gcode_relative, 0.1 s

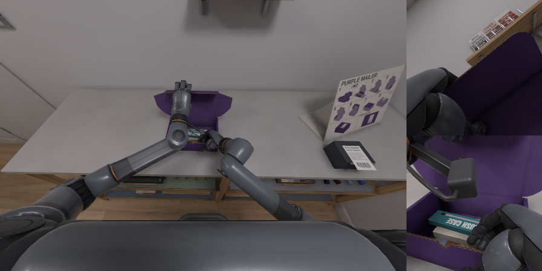R 449 7 866, 2 62 -78, 100 -4 0, 33, tips 16 23 123, 26 72 125, 6 71 124, -15 72 121. L 612 67 1028, 94 -3 -35, -35 2 -94, 20, tips 18 -36 121, 26 -70 124, 6 -75 124, -15 -74 121. Base. Head 0 55. Camera 123 0 1407, 57 0 -82, 0 -100 0

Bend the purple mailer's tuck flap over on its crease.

T1 G91 G1 X0.7 Y-7.2 Z10.5 A0.0 B0.0 C0.0 S33.0
T2 G91 G1 X-5.2 Y0.6 Z6.1 A0.0 B1.5 C0.0 S6.5
T2 M100 (thumb) -0.9 14.4 5.0
T2 M100 (index) 0.3 -4.6 1.7
T2 M100 (middle) 0.0 -0.4 1.0
T2 M100 (ring) 0.0 1.2 0.0
